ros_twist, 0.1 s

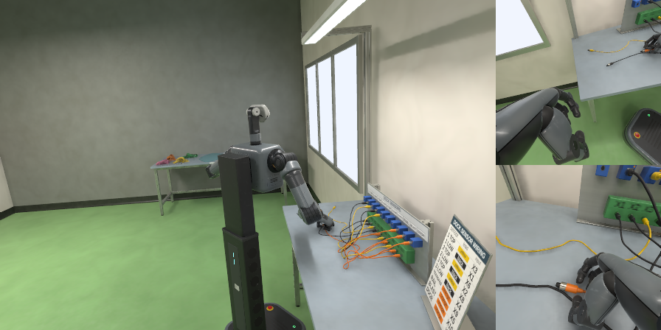R 415 -160 0, 20 42 -89, 65 -73 -20, 11, tips 17 27 107, 26 64 108, 6 44 75, -13 40 66. L 381 412 195, -38 -16 -91, -89 35 31, 13, tips 18 -26 108, 26 -67 108, 6 -44 75, -13 -41 67. Base. Camera -990 -1385 849, 56 80 -22, 80 -59 -9

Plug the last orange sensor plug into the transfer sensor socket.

right_twist: {linear: {x: 0.000, y: 0.000, z: 0.000}, angular: {x: 0.00, y: 0.00, z: 0.00}}
right_gripper: {position: 0.012}
right_thumb: {thumb_x: 0.000, thumb_y: 0.000, thumb_z: 0.000}
right_index: {index_x: 0.000, index_y: 0.000, index_z: 0.000}
right_middle: {middle_x: 0.000, middle_y: 0.000, middle_z: 0.000}
right_ring: {ring_x: 0.000, ring_y: 0.000, ring_z: 0.000}
left_twist: {linear: {x: 0.000, y: 0.000, z: 0.000}, angular: {x: 0.00, y: 0.00, z: 0.00}}
left_gripper: {position: 0.013}
left_thumb: {thumb_x: 0.000, thumb_y: 0.000, thumb_z: 0.000}
left_index: {index_x: 0.000, index_y: 0.000, index_z: 0.000}
left_middle: {middle_x: 0.000, middle_y: 0.000, middle_z: 0.000}
left_ring: {ring_x: 0.000, ring_y: 0.000, ring_z: 0.000}
cmd_vel: {linear: {x: 0.000, y: 0.000}, angular: {z: 0.00}}
